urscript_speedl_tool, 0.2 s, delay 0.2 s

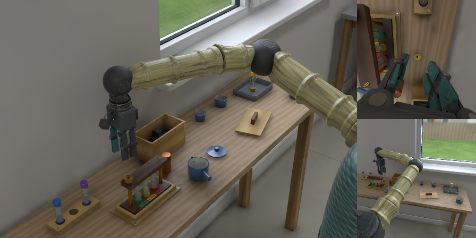R -174 873 1249, 1 100 -1, -61 1 80, 42. Camera 1001, -1 52 85, 100 1 0

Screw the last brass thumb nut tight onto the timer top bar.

speedl(in_tool([0.001, 0.001, 0.100, 0.00, 0.00, -0.91]), a=5)
rq_move(159)
